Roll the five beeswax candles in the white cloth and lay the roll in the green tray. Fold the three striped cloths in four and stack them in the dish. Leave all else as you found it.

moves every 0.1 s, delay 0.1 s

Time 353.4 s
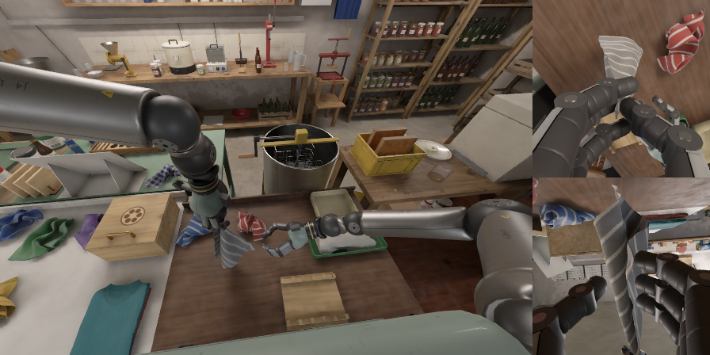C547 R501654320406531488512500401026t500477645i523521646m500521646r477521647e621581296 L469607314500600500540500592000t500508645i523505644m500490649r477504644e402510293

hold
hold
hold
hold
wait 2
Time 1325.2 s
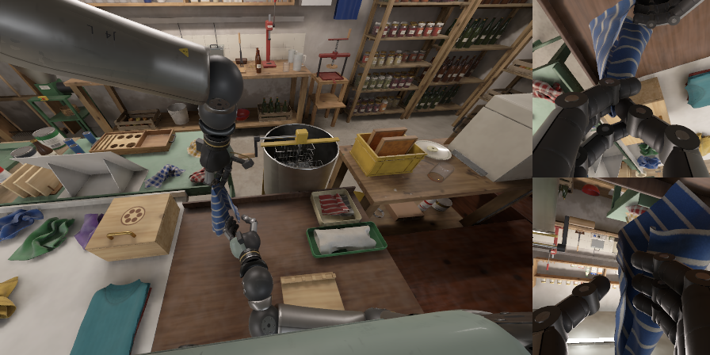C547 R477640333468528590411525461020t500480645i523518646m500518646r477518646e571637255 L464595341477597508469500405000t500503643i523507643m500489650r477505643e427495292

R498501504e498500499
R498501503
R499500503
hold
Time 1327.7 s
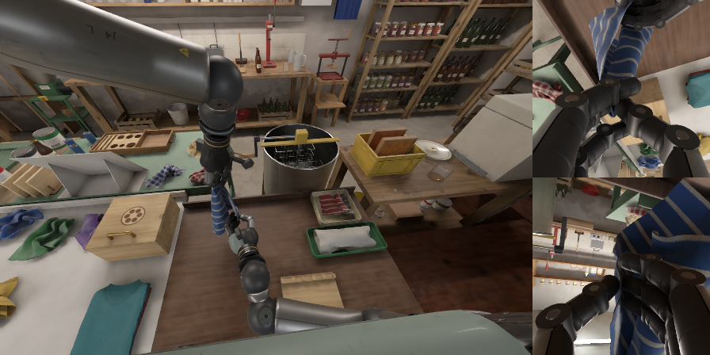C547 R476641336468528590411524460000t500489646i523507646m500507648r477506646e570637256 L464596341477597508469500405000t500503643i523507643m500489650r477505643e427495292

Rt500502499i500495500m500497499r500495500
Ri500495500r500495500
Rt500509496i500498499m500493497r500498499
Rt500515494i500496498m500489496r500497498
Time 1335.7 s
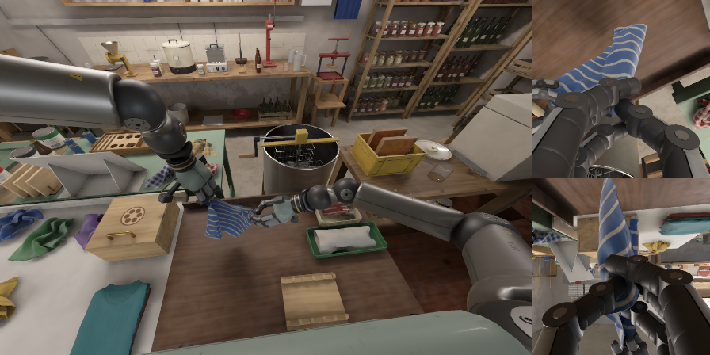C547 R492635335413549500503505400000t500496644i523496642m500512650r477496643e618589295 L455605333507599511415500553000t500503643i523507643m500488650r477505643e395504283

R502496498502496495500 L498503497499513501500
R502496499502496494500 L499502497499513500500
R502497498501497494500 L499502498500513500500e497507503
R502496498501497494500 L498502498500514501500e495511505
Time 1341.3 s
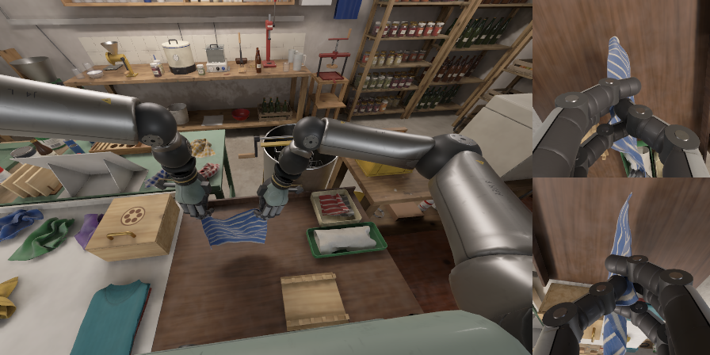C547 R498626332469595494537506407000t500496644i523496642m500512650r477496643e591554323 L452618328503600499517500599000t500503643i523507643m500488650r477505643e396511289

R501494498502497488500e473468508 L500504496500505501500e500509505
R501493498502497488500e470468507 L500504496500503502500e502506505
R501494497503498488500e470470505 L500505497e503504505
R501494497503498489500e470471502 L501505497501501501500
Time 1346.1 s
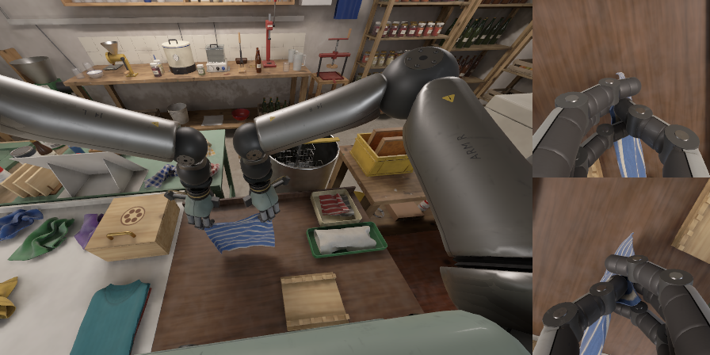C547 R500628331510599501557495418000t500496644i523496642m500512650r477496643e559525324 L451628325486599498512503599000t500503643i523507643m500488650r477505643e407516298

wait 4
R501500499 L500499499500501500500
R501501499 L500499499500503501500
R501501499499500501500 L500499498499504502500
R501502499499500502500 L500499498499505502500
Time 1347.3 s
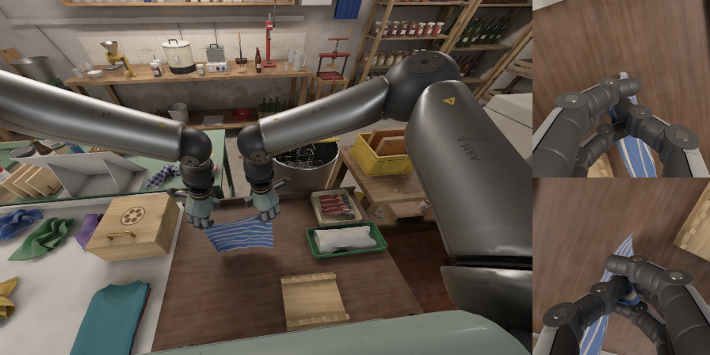C547 R500630331507600500557496418000t500496644i523496642m500512650r477496643e562527325 L451628325482598498524507597000t500503643i523507643m500488650r477506643e411515299

R502502499500500502500 L500499499499507502500
R501502498500500502500 L500500499499505502500
R500502498 L500500498499504502500
L500499498499503501500
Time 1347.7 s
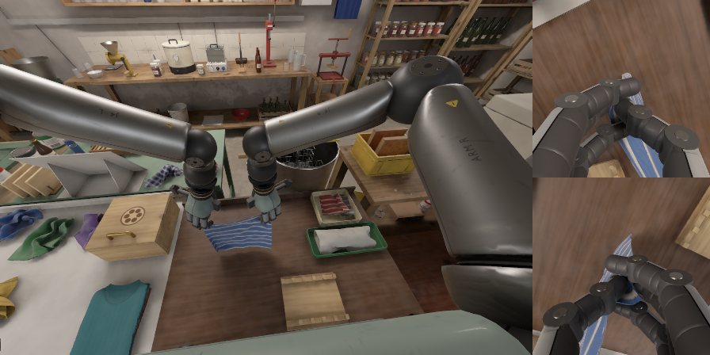C547 R501632331504600500557498418000t500497644i523496642m500512650r477496643e564528325 L450628325478598497533510594000t500503643i523507643m500488650r477506643e413514300

R501500499 L500499499500502500500
hold
hold
hold
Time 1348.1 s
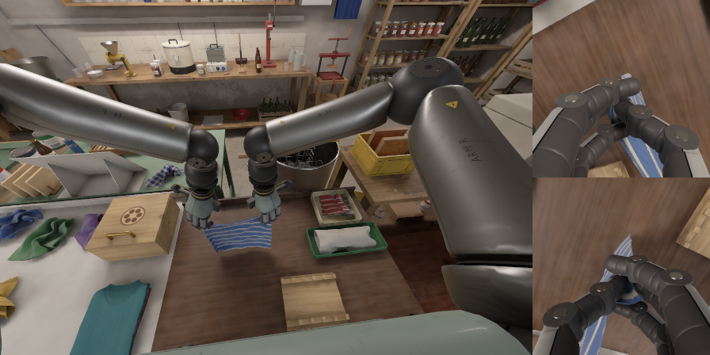C547 R501632331504600500557498418000t500497644i523496642m500512650r477496643e564528325 L450628325478598498535510593000t500503643i523507643m500488650r477506643e413514300

hold
hold
hold
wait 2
R500502499 L500501499
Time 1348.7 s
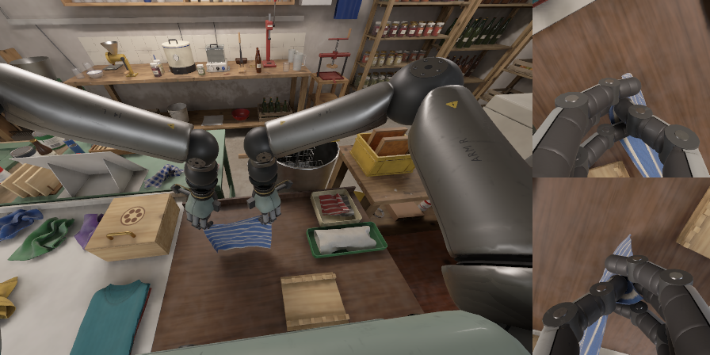C547 R501632331504600500557498418000t500497644i523496642m500512650r477496643e564528325 L450628325478598498535510593000t500503643i523507643m500488650r477506643e413514300

R500505499 L501504499
R500508499500500501500 L501508498
R501509498 L501510497
R501509494 L502510494
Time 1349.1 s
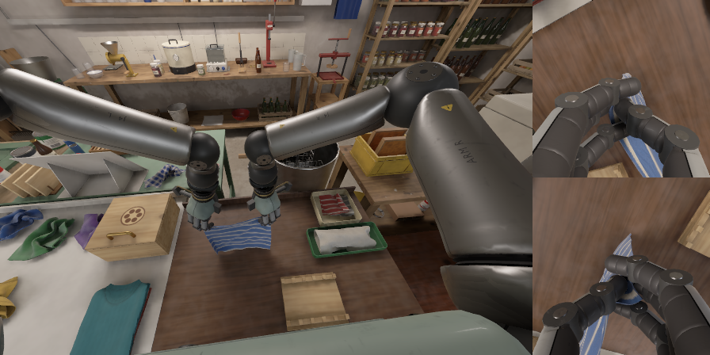C547 R501635331503600500557498418000t500497644i523496642m500512650r477496643e564530325 L450631325478597498535510593000t500503643i523507643m500488650r477506643e414516301

R501509489 L503509490
R502509487 L502508487
R502508487 L502507485500500499500
R501507486 L502506486e499503501
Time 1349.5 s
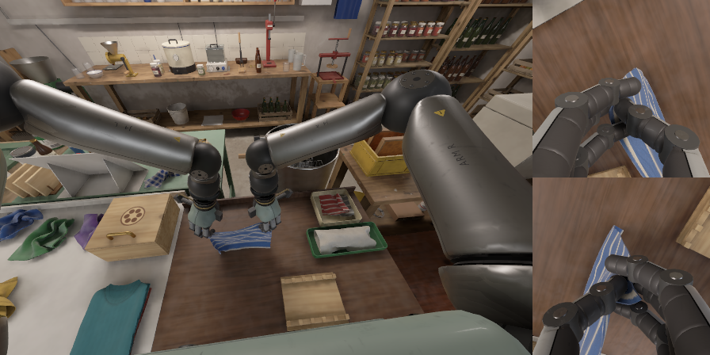C547 R501639327503600500557498418000t500497644i523496642m500512650r477496643e564533326 L451636320478598498535510593000t500503643i523507643m500488650r477506643e413519302

R501506486 L502506486500500499500e499502501
R502506487 L502507486
R502507488 L501508486500500499500
R502508488 L501508486500500498500
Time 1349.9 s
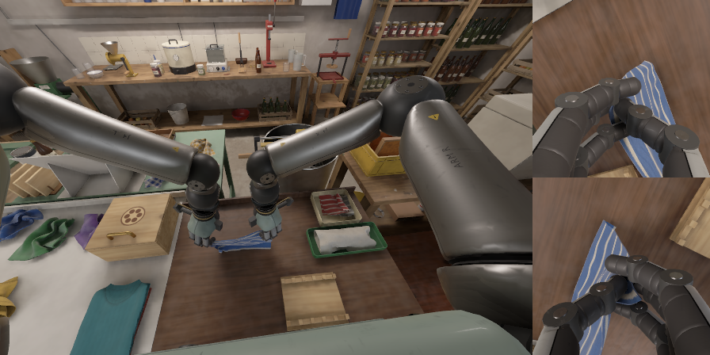C547 R502643321503600500557498418000t500497644i523496642m500512650r477496643e563535327 L452639315480598498535510593000t500503643i523507643m500488650r477506643e413521303

R502509487501500499500 L501509487500500498500
R501509488 L501509488500500498500
R501510488 L501510488
R501510489 L502510488500500498500e493514502
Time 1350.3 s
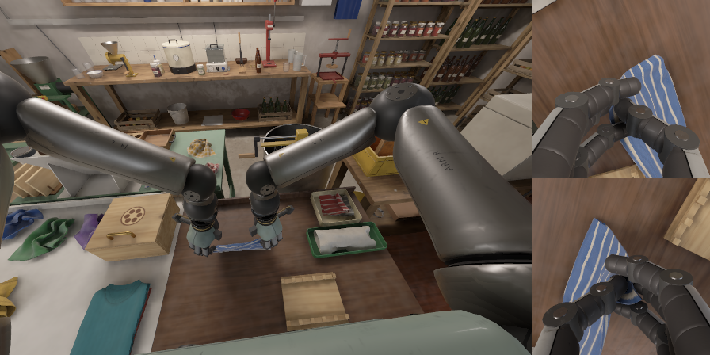C547 R502647316504600501557499418000t500497644i523496642m500512650r477496643e562538327 L453644310482598498535509593000t500503643i523507643m500488650r477506643e411524304

R502510490 L502510488e489520502
R502510490500500499500 L501510488501500498500e490518501
R502509489 L501510489501500498500e493514501
R501509488 L501510488500500498500e493517501
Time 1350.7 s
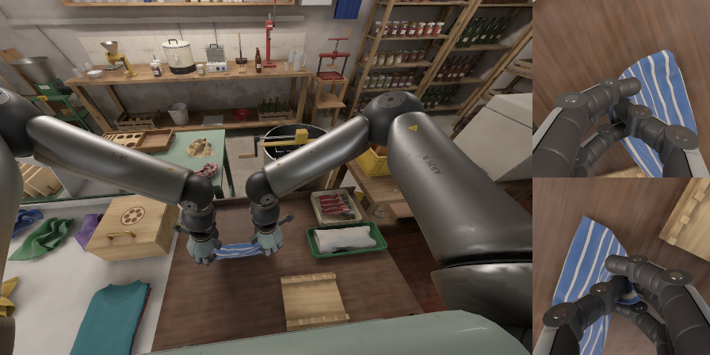C547 R503652312505600501557498418000t500497644i523496642m500512650r477496643e560542328 L453649305485599498536507593000t500503643i523507643m500488650r477506643e407531304

R501510488 L502510488500500498500e490522500
R502510490 L502510489501500498500e490519499
R502511490 L501511489501500498500e492514499
R502510489 L501510489500500498500e494511499
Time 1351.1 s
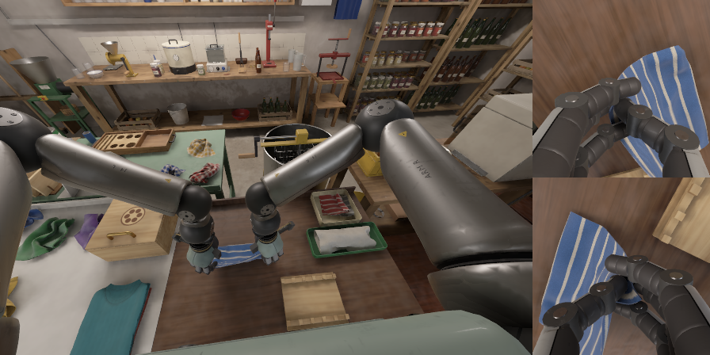C547 R503657308505600501557498418000t500497644i523496642m500512650r477496643e558546328 L454654300488599499536505593000t500503643i523507643m500488650r477506643e404539304

R502509489 L502510488500500498500e497510500
R502509488 L502510488501500498500
R501509488501499500500 L502509488502500498500e493517498
R502509488 L501509487502500498500e487522495
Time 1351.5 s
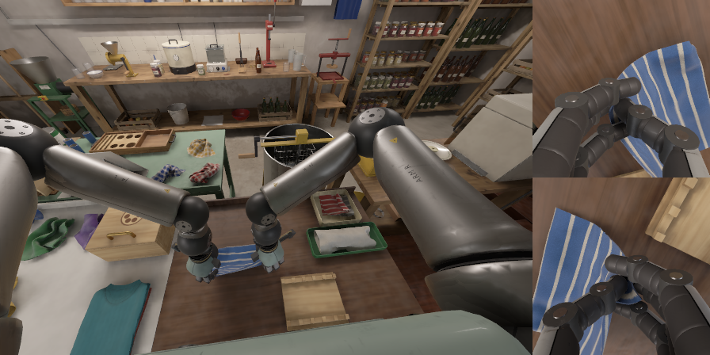C547 R504661303505600501557498418000t500497644i523496642m500512650r477496643e556550328 L454658296491600500536503593000t500503643i523507643m500488650r477506643e402545304

R502509488502500500500 L501509486501500498500
R502508487e493506500 L502509487501500498500
R502507488502500501500e494505500 L502508487502500498500
R502508488e495507500 L502508487502500498500
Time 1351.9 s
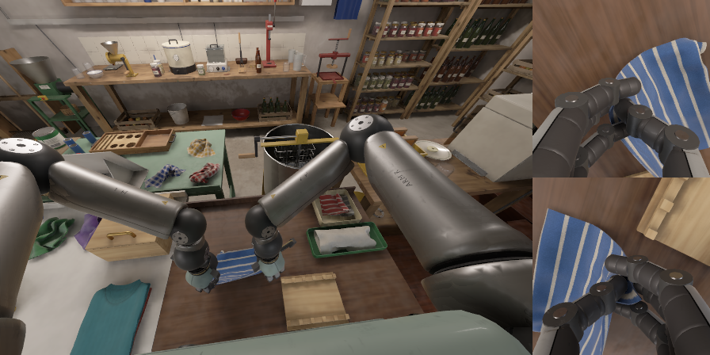C547 R504665298504600504557501418000t500497644i523496642m500512650r477496643e553553328 L455663290494600502536500593000t500503643i523507643m500488650r477506643e399551303

R502508487501500500500 L502509486502500498500e494518495
R502507487502500500500 L502508487502500499500e492524494
R502508488 L501508487502500499500
R502508487502500500500 L502508487502500498500
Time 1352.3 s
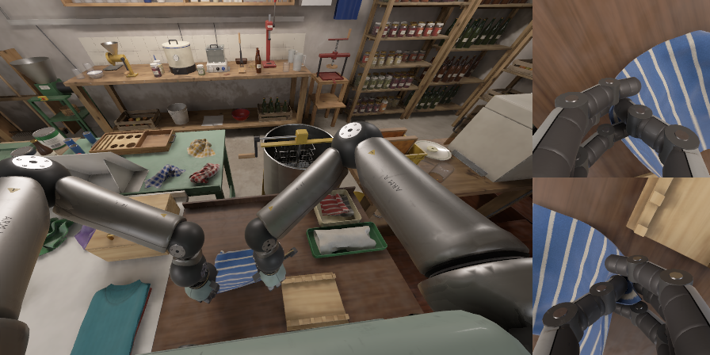C547 R505669293504600506557503418000t500497644i523496642m500512650r477496643e549557328 L455667285497600505536497593000t500503643i523507643m500488650r477506643e397560301

R502508487 L502509487502500498500
R502508488502500500500 L502509487502500498500e494519492
R502509488502500500500 L502509487502500498500e492523489
R502509488503500501500 L502509487503500499500e495522492
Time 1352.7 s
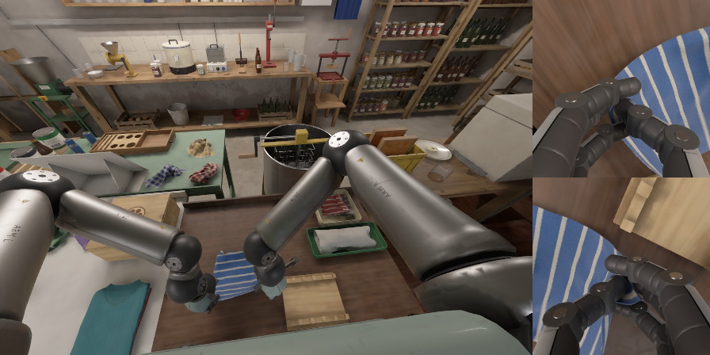C547 R506673288504600509557505418000t500497644i523496642m500512650r477496643e544561327 L456671280500600508536493593000t500503643i523507643m500488650r477506643e395568298

R502508489503500501500 L502509488504500499500
R502509488503500500500 L502510488504500499500
R502509490504500500500 L502510488503500499500e497519490
R502509491504500501500 L502509490504501499500e495520488
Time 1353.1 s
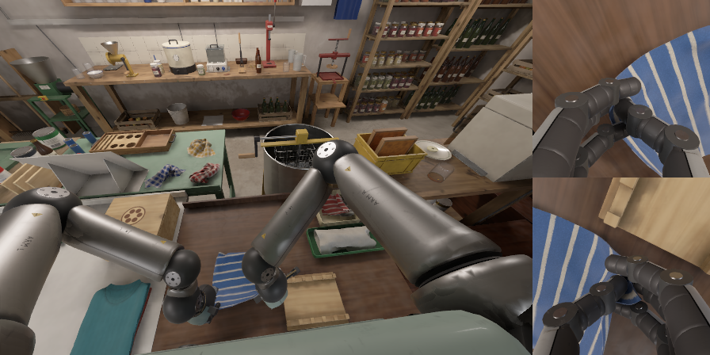C547 R506677284503599514557509419000t500497644i523496642m500512650r477496643e539567325 L456676275501599513536488593000t500503643i523507643m500488650r477506643e394576295

R502508492503500501500 L502508491504500500500e496520491
R501505493503500500500 L502506493503500500500
R501503495 L502504496
L501502497501500500500
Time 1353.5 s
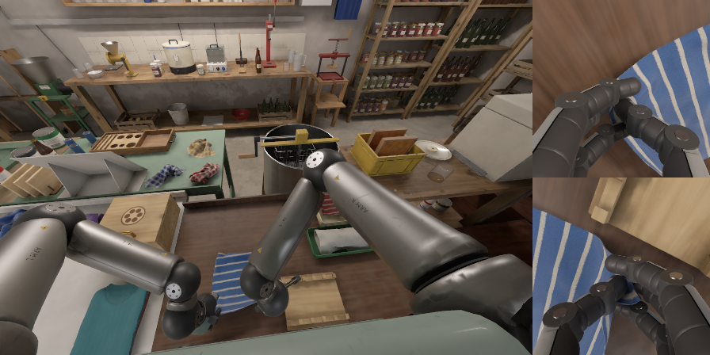C547 R506680281503598518557513419000t500497644i523496642m500512650r477496643e535570323 L457679272501598517536483592000t500503643i523507643m500488650r477506643e393582292

hold
hold
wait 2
R501500497 L501499497
R501500494 L501499495
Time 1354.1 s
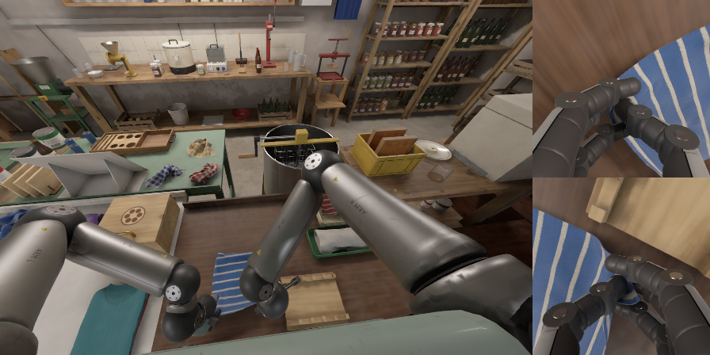C547 R506680281503598518557513419000t500497644i523496642m500512650r477496643e534571323 L457679272501598518536483592000t500503643i523507643m500488650r477506643e393583292

R501500491 L501500492499500500500
R501500490499500500500 L502500489
R502500487 L502500486499500500500
R502500486499500500500 L502499486498500500500
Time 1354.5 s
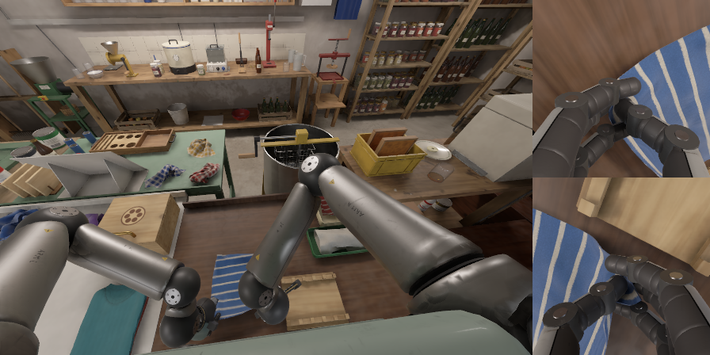C547 R507681278503599517557512419000t500497644i523496642m500512650r477496643e532573321 L457679268502599517536484592000t500503643i523507643m500488650r477506643e395585292

R501500486499500500500 L501499487
R501500488499500500500 L501500489499500500500
R501500491 L501500491
R501500494 L501500493
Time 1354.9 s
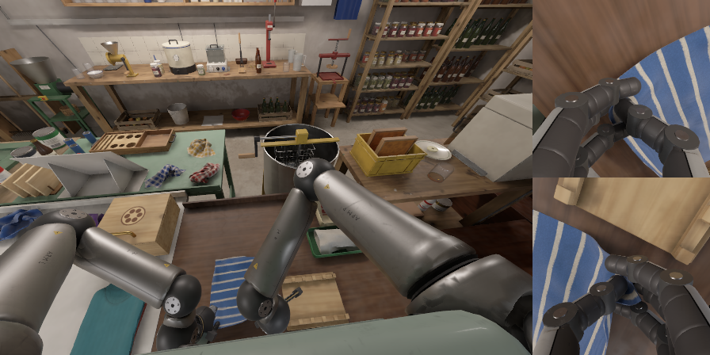C547 R507681272503599515557511419000t500497644i523496642m500512650r477496643e530575320 L457680263502599515536486592000t500503643i523507643m500488650r477506643e396587292

hold
hold
R501499499
hold
hold
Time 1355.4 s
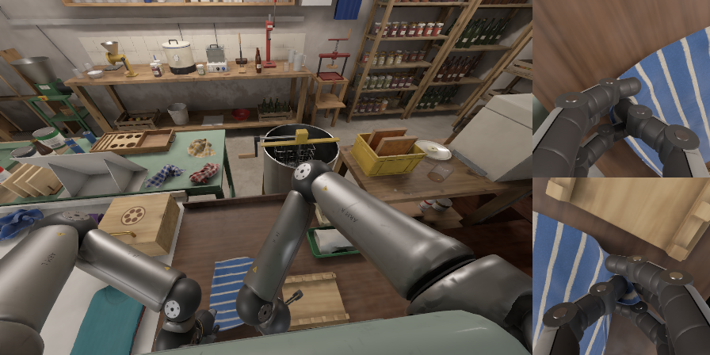C547 R507681271503599515557511419000t500497644i523496642m500512650r477496643e529575320 L457680262502599514536486592000t500503643i523507643m500488650r477506643e396588292

R501498500499500500500 L502497500499500500500
R501496501497500500500 L502495502498500500500
R501495502496501500500 L501493504497500500500
R501493504496501499500 L500492504495501500500
R500492505495500499500 L500491506495501500500
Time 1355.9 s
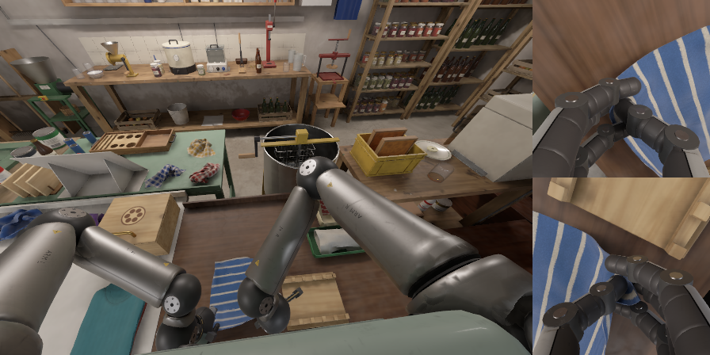C547 R507679272504599511557507418000t500497644i523496642m500512650r477496643e534572322 L457678264502599511536489593000t500503643i523507643m500488650r477506643e394584292

R500491506494500500500 L501490508495500500500
R501491507495500500500 L501490509495500500500
R501492508496500500500 L501490509495500500500
R500492508496500500500 L500491509495500500500
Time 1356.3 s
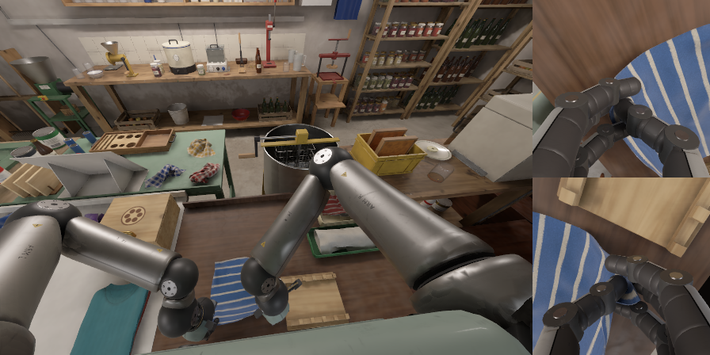C547 R507675275505600503557500418000t500497644i523496642m500512650r477496643e542568325 L457674267503600503536497593000t500503643i523507643m500488650r477506643e391577293

R499492508496500500500 L500491510496500500500
R500493508496500500500 L499492510497500500500
R500493509496500500500 L500492511497500500500
R500493509497500500500e512488503 L500493510497500500500e498486502
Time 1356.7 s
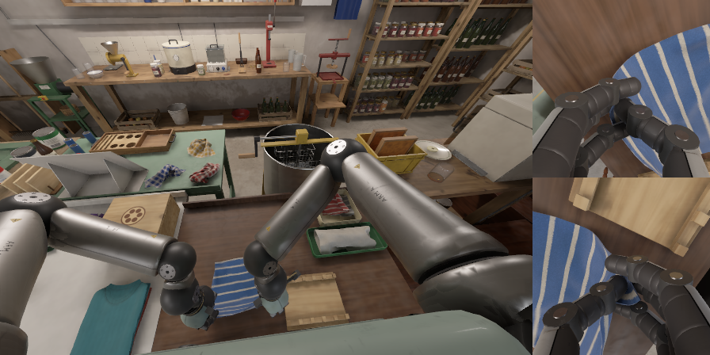C547 R506672279505600497557495418000t500497644i523496642m500512650r477496643e548564327 L457670272503600497536502593000t500503643i523507643m500488650r477506643e389572293

R501494509497500500500 L500493511497500501500e499488503
R501495508 L500493509e498491502
R500495507498500501500 L500494507498500500500e498492500
R500496505 L500496505
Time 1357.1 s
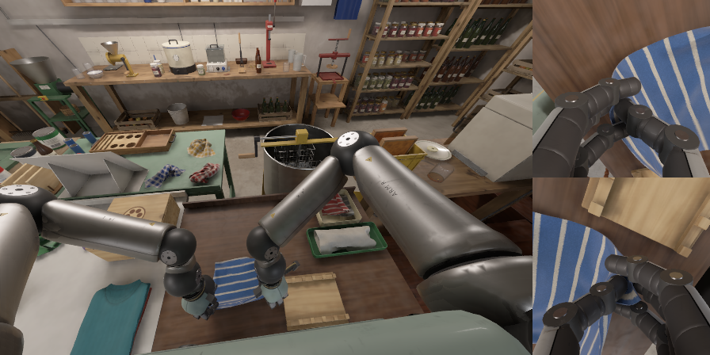C547 R506670283505600493557491418000t500497644i523496642m500512650r477496643e552560328 L456667276503600493536506593000t500503643i523507643m500488650r477506643e388567293

R500497503499500500500 L500497504499500500500
L500498502
R501499500
hold
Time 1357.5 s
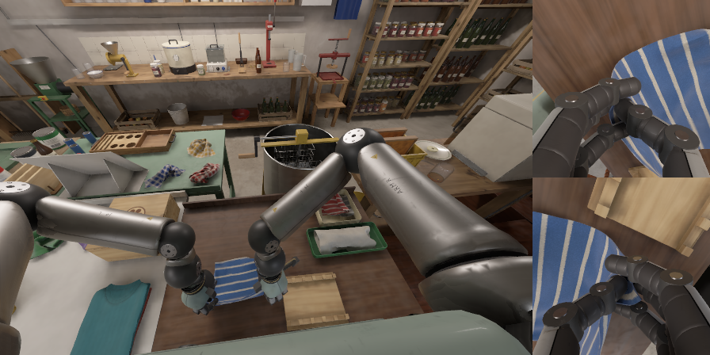C547 R506669284504600491557490419000t500497644i523496642m500512650r477496643e553560328 L456666278503600491536507593000t500503643i523507643m500488650r477506643e388566293

hold
hold
R500498501 L501498501
R500496504 L501495504500500501500
R500493507 L500492507500500502500
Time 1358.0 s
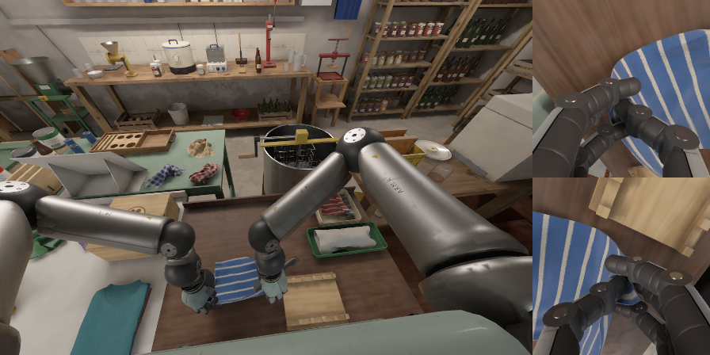C547 R506668285504600491557490418000t500497644i523496642m500512650r477496643e554559328 L456666279502600491536507593000t500503643i523507643m500488650r477506643e388566294

R500491509501500500500 L500491509501500502500
R500489511 L500489511501500502500
R499487512501500500500 L500487513500501503500
R499487513 L500486514500501503500e510481509
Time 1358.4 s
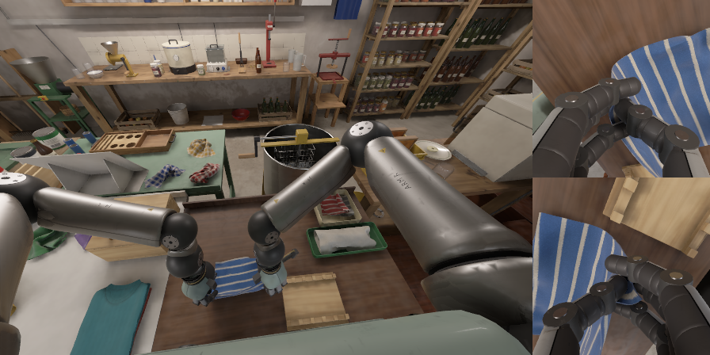C547 R505664290505600492557491418000t500497644i523496642m500512650r477496643e556554328 L455661284499600492536508593000t500503643i523507643m500488650r477506643e390561296

R500488514 L500487514500500503500e511476510
R500488514501500500500 L500487514501500503500e510479508
R499487513 L500487513501500503500
R499487513501499500500 L499487514501501503500
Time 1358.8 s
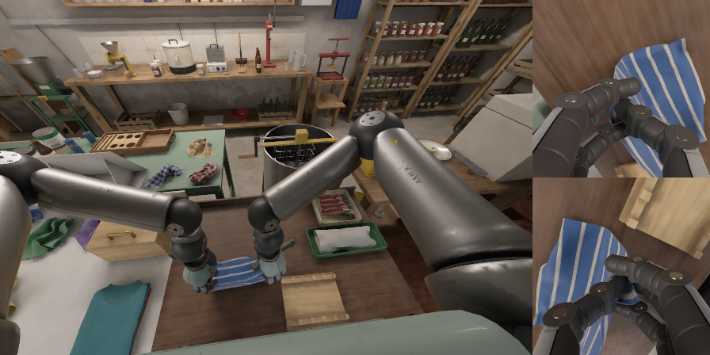C547 R504658297504600493557492418000t500497644i523496642m500512650r477496643e558549328 L455655291495600493536509593000t500503643i523507643m500488650r477506643e394553299

R499488513501499500500 L499488513e508480504
R499487514501499501500 L499487514500502502500e510473505
R499488514502498501500 L499487514501502503500
R499488514502497500500 L500487514501502503500
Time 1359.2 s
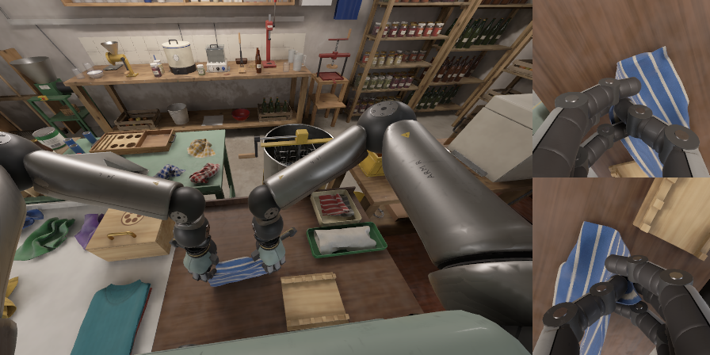C547 R504654303504600495559494420000t500497644i523496642m500512650r477496643e560544328 L454650297491599494538509592000t500503643i523507643m500488650r477506643e398544301

R499488513501498500500 L499488513501502502500
R499488514501498500500 L499487514501502502500e506482501
R499488514501498500500 L499487514501502502500e510476501
R499488514502497500500 L499487514501502502500e508480500
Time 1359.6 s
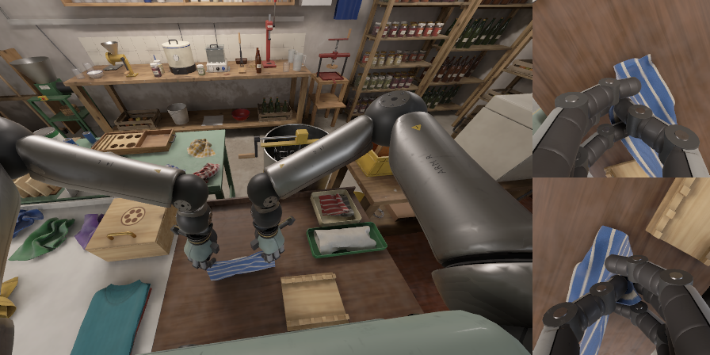C547 R503648310504600497562495421000t500497644i523496642m500512650r477496643e562539327 L454644304488599495541509591000t500503643i523507643m500488650r477506643e401535302

R499488514 L499487514501502502500
R499488514501498500500 L499488514501502502500
R499488514501497501500 L499489514501502502500
R499489515502497501500 L499489515501503502500
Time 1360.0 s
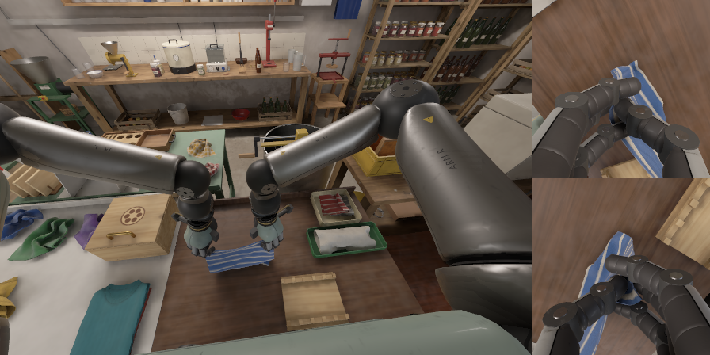C547 R502643317504600499565497424000t500497644i523496642m500512650r477496643e564535327 L453639311485599497543510590000t500503643i523507643m500488650r477506643e403531302

R499490515502498500500 L499489515501503502500e511486501
R499491516501498500500 L499490516501502502500e513479500
R499492517501497500500 L499492516501502502500
R499494517502497500500 L499494516501502502500
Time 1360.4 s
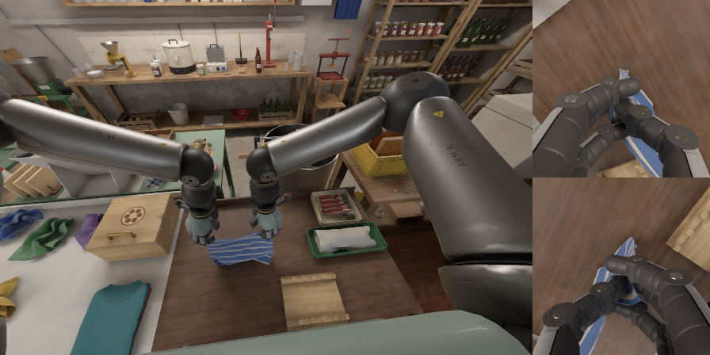C547 R501639324503600501568499426000t500497644i523496642m500512650r477496643e564533326 L452635318482598499546510588000t500503643i523507643m500488650r477506643e407524302

R498494518502497500500e498494499 L498494518501503501500
R498494517501497500500e498494499 L498494518501503501500
R498494517501497500500e497495499 L498494517501502501500
R499494517502497500500 L499494517501502501500
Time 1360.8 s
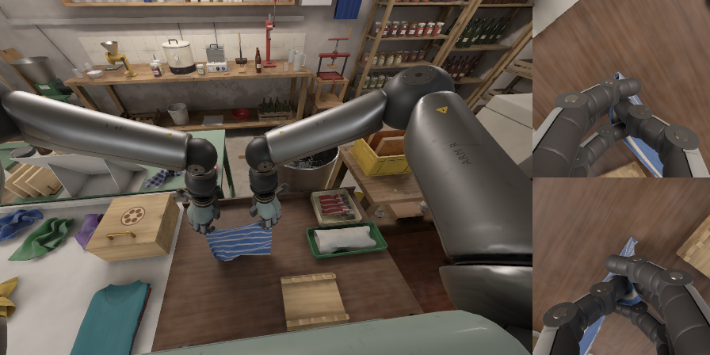C547 R500637332503600503571500430000t500497644i523496642m500512650r477496643e563530325 L451633326480598500549510586000t500503643i523507643m500488650r477506643e409523302

R499494518502497500500 L499494517501503501500
R499495518501497500500 L499495517501503502500
R499495518501498500500 L498495518501502502500
R499494518502498500500 L498495518501502501500
